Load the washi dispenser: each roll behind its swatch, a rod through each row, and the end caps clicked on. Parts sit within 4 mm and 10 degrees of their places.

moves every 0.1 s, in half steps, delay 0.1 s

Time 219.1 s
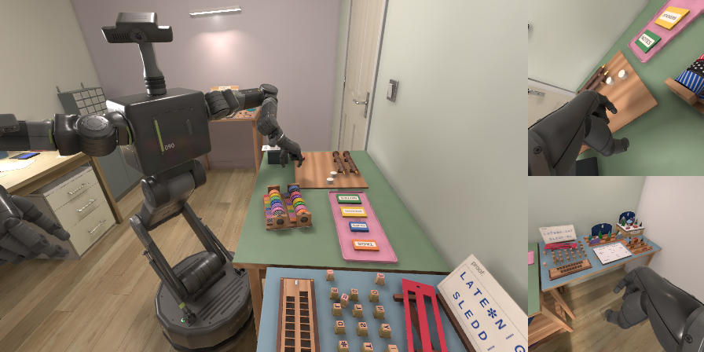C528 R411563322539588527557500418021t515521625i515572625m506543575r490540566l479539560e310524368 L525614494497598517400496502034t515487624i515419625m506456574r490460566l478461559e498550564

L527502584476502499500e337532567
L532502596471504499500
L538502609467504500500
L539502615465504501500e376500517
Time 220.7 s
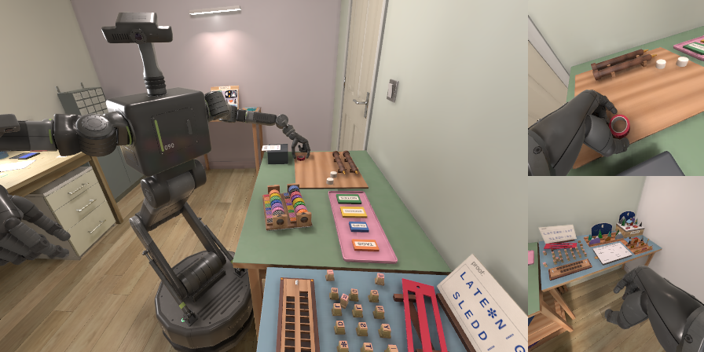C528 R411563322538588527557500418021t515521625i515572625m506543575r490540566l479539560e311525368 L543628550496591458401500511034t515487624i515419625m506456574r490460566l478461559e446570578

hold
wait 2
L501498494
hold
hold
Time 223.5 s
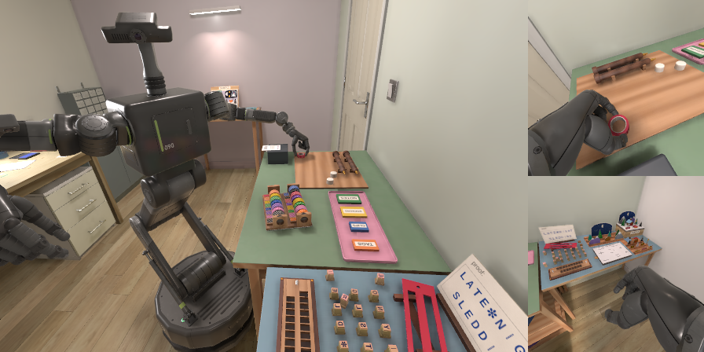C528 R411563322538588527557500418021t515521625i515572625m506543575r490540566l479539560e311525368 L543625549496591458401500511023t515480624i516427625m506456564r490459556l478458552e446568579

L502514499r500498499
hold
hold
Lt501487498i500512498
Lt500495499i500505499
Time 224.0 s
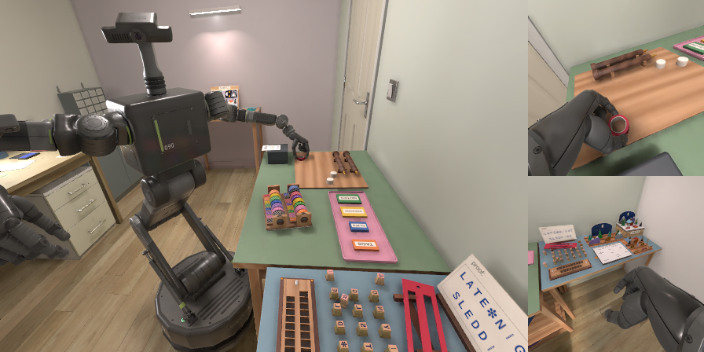C528 R411563322538588527557500418021t515521625i515572625m506543575r490540566l479539560e311525368 L543628550496591458401500511024t515480624i516427625m506455563r490457555l478458551e446569578

Lt500501500i501500500
Li501499500
Lt500502500i500498500
Lt500502500i500498500
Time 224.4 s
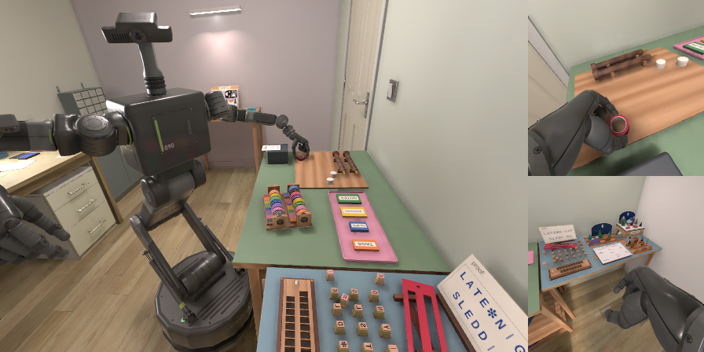C528 R411563322538588527557500418021t515521625i515572625m506543575r490540566l479539560e311525368 L543628550496591458401500511027t515482624i516425626m506455563r490457555l478458551e446569578

Lt500505500i500495500m500500501r500501501l500500501
Li500495500m500501505r500500503l501502503
Li499496500m500502507r500501504l501503504
Lm500501507r500502507l500501503
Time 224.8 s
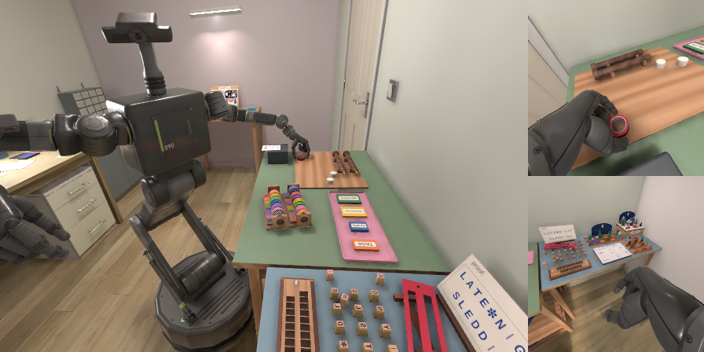C528 R411563322538588527557500418021t515521625i515572625m506543575r490540566l479539560e311525368 L543628550496591458401500511033t515486624i516420626m506456566r490457558l478459553e446569578

Lm500500506l500500502
L500500500496500500500r499500503l500500502
L500500500491500501500r500500502
L501500502482500502500r500500502l500500502
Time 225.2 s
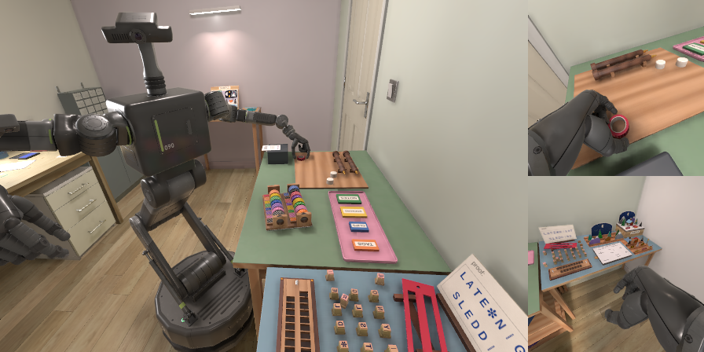C528 R411563322538588527557500418021t515521625i515572625m506543575r490540566l479539560e311525368 L543628550496590456401500511034t515487624i515420626m506457573r490459563l478460556e446570578

L501500502476500503500
L502502503473500503500l500500502
L502502503473500503500r500501501
L502502503478500502500l501500501
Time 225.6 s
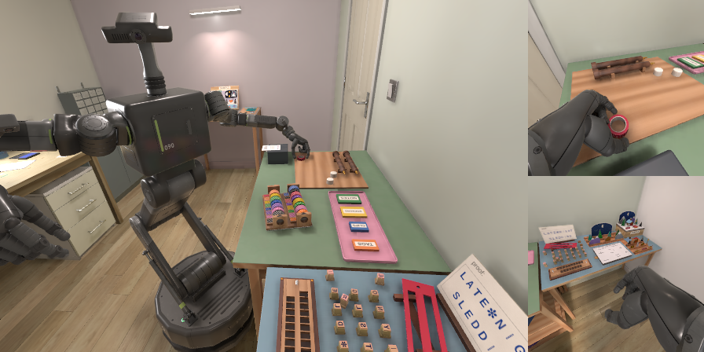C528 R411563322538588527557500418021t515521625i515572625m506543575r490540566l479539560e311525368 L543628550494581442401500511034t515487624i515420626m506456574r490459565l478460558e447575576

L501500502485500502500
Ll501501501
L502498499498500501500m500500501
hold
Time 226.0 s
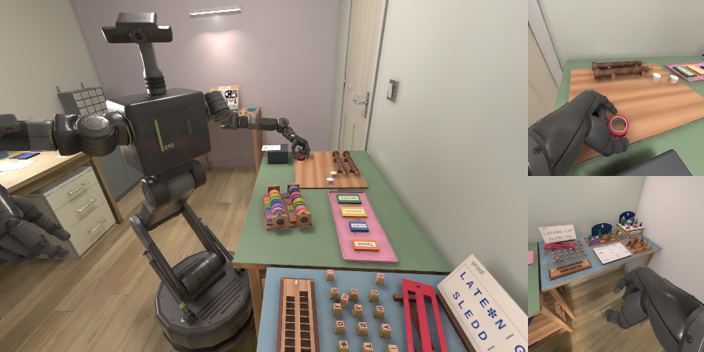C528 R411563322538588527557500418021t515521625i515572625m506543575r490540566l479539560e311525368 L543628550493575435401500511034t515487624i515420626m506457575r490460566l479461560e448579574

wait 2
Lt500495500i500505500
hold
Lt500495500i500505500
Lt500496500i500505500
Lt500496500i500506500
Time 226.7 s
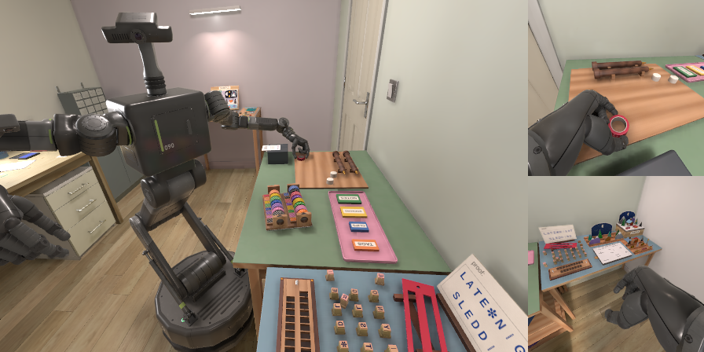C528 R411563322538588527557500418021t515521625i515572625m506543575r490540566l479539560e311525368 L543628550493575435401500510027t515482624i515424626m506456575r490460566l479461560e448579574

Lt500501500i500501500
Lt500495499i500506499m500500499l500500499
Lt501488498i501511498m500500497r500500497l500500498
Lt501483497i502516497l501500497
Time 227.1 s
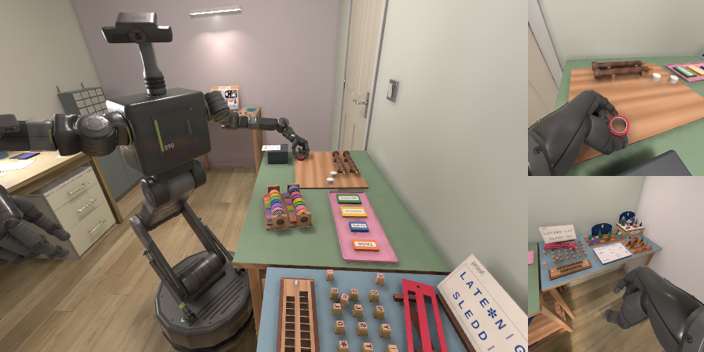C528 R411563322538588527557500418021t515521625i515572625m506543575r490540566l479539560e311525368 L543628550493576435401500511025t515481624i515427626m506456574r490460566l479461559e448579574

Lm500500497r500500497
Lt501483497i502517496m500500497r500500497l501499497
Lm500500497r500500497
L502492499m500500497r500500497l500500498
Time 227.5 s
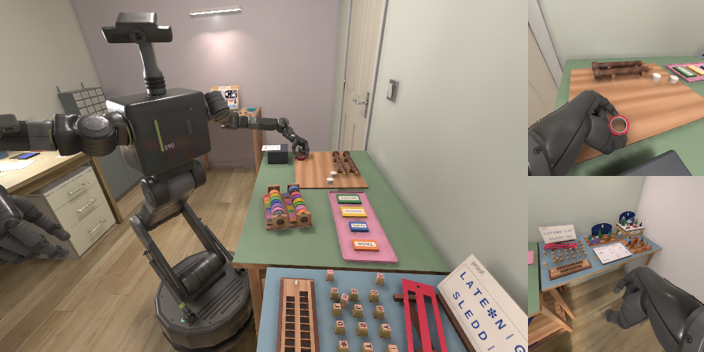C528 R411563322538588527557500418021t515521625i515572625m506543575r490540566l479539560e311525368 L543628550493576435401500511023t515480624i515428626m507456570r490460562l479461556e448579574

L502478499m500500497r500500497l500500498
L496456490503500501500
L491434475509498499500m500500497r500499498l500499498
L482430452517498501500e463444521
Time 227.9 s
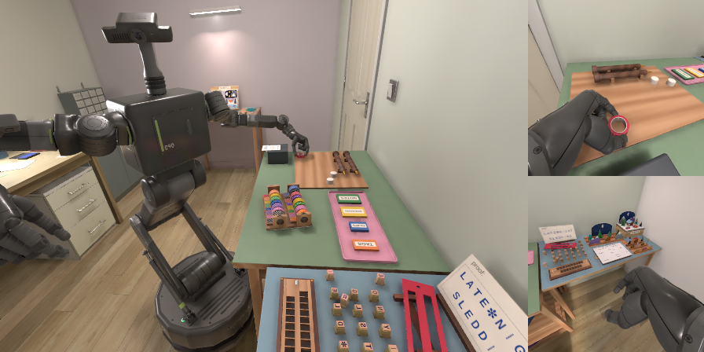C528 R411563322538588527557500418021t515521625i515572625m506543575r490540566l479539560e311525368 L543623549493576436401500510023t515480624i515428625m507456567r491460559l479460553e447577575

L472446425529498501500m500500497r499499498e466432521
L465466406535496499500e478418521
L462478399537496498500m500499498r500499499l500499499e491412520
L459486394538498500500e516428514
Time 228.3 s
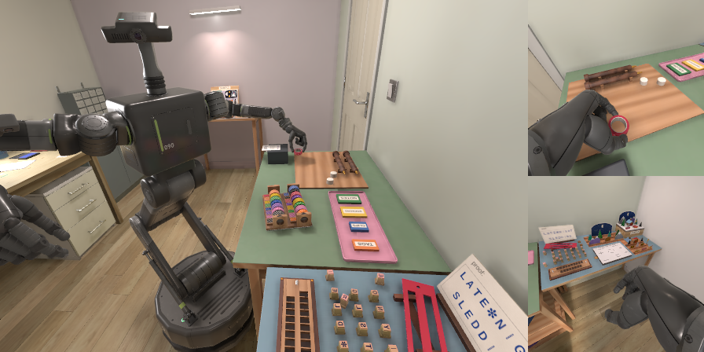C528 R411563322538588527557500418021t515521625i515572625m506543575r490540566l479539560e311525368 L537613535495588453400498508023t515480624i515428625m507456563r490459557l479460552e442563580

L461488397536498501500e532468506
L465488399538496500500r499499499e553498502
L465490404538494500500e582510495
L470488408537494498500e614502490
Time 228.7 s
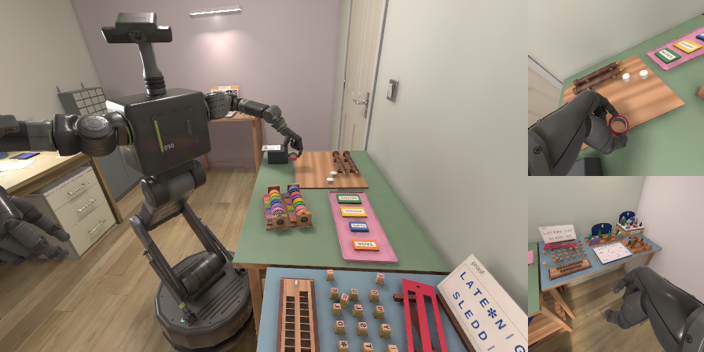C528 R411563322538588527557500418021t515521625i515572625m506543575r490540566l479539560e311525368 L528611513495598481400496505024t515480624i515428625m507455563r490458556l478459551e453555581

L483492440525496498500e591496490
Le541496493
L501500497
hold
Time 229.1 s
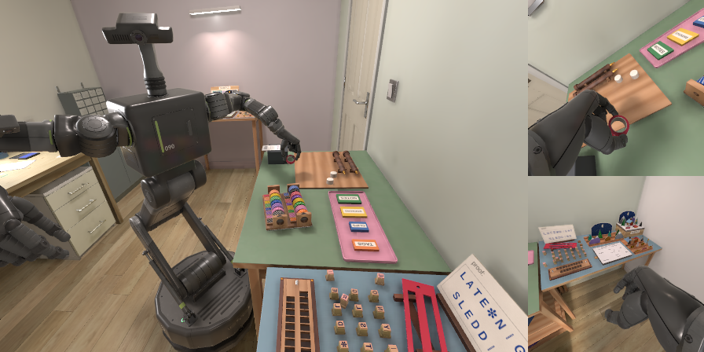C528 R411563322538588527557500418021t515521625i515572625m506543575r490540566l479539560e311525368 L525610506497600492400497502024t515480624i515428625m507455563r490458556l478459551e464554580

hold
hold
hold
hold
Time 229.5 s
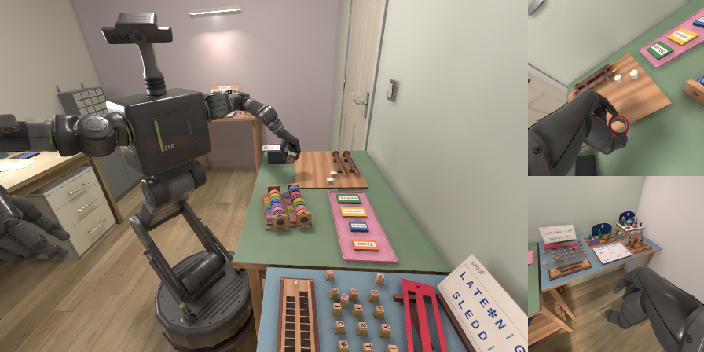C528 R411563322538588527557500418021t515521625i515572625m506543575r490540566l479539560e311525368 L525610505496600492400497503024t515480624i515428625m507455563r490458556l478459551e465554580

hold
hold
L503500501
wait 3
L507498484507500500500
L511498465514498500500
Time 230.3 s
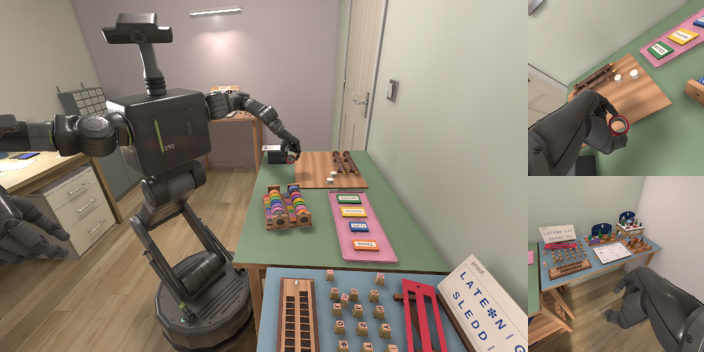C528 R411563322538588527557500418021t515521625i515572625m506543575r490540566l479539560e311525368 L526610506496600492400497503024t515480624i515428625m507455563r490458556l478459551e465554580

L517496437523498499500
L518494420531498500500
L512490410535496499500
L499490408535496499500
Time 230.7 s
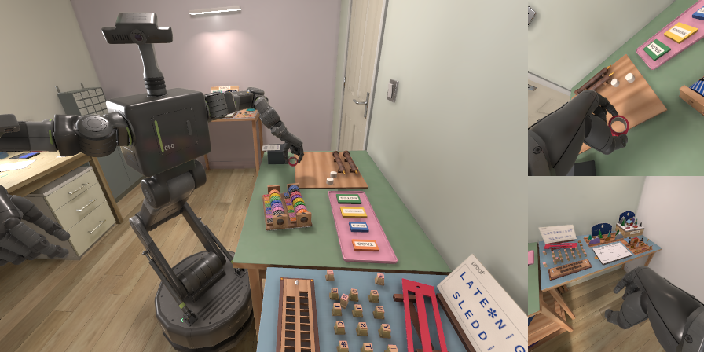C528 R411563322538588527557500418021t515521625i515572625m506543575r490540566l479539560e311525368 L528610496497600506400496501024t515480624i515428625m507455563r490458556l478459551e490550570

L482490405537496498500e650446325
L467490403538498500500
L453490402538498500500
L439494406536498501500e558466284
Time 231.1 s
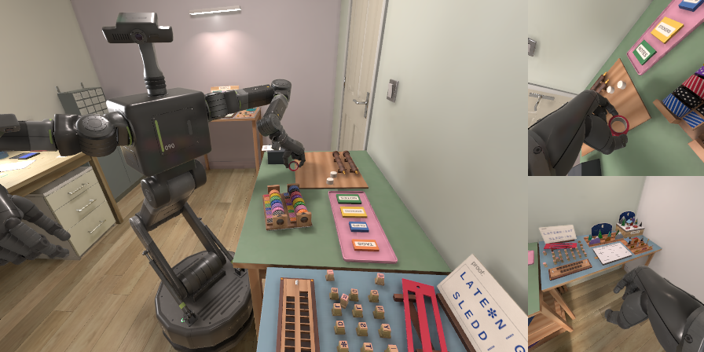C528 R411563322539588527557500418021t515521625i515572625m506543575r490540566l479539560e310525368 L525608478497595531400498497024t515480624i515428625m507455563r490458556l478459551e520539536

L428494413535498499500e527454284
L424494418532496499500e497446289
L429508432528496499500e475460315
L444526448522498501500e463472351
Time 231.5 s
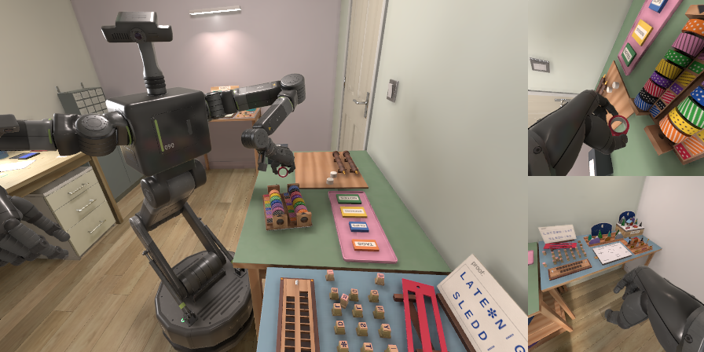C528 R411563322538588527557500418021t515521625i515572625m506543575r490540566l479539560e310524368 L512606461497585553400500494024t515480624i515428625m507455563r490458556l478459551e527531493

Re500502500 L467536471513500501500e469486402
L488532489e475488442
L498528501501500502500e492502476
Le495492492
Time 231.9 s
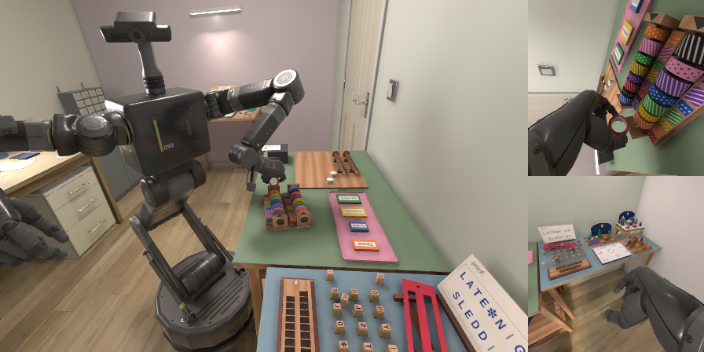C528 R411564322538588527557500418021t515521625i515572625m506543575r490540566l479539560e310525368 L503613454496578562400501493024t515480624i515428625m507455563r490458556l478459551e521527469

hold
hold
hold
L501500502
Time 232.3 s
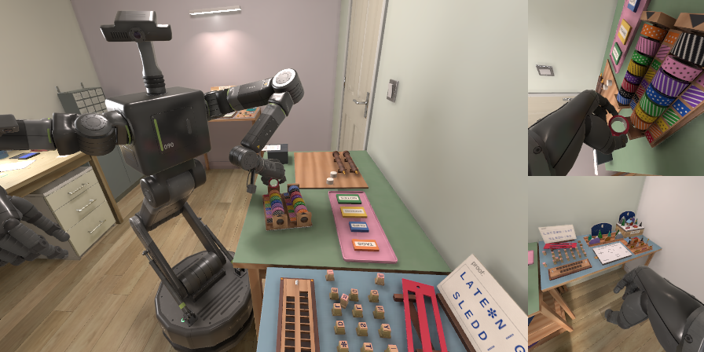C528 R411564322538588527557500418021t515521625i515572625m506543575r490540566l479539560e310524368 L504613453496579562400500493024t515480624i515428625m507455563r490458556l478459551e521527469

hold
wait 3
L499498503
hold
hold
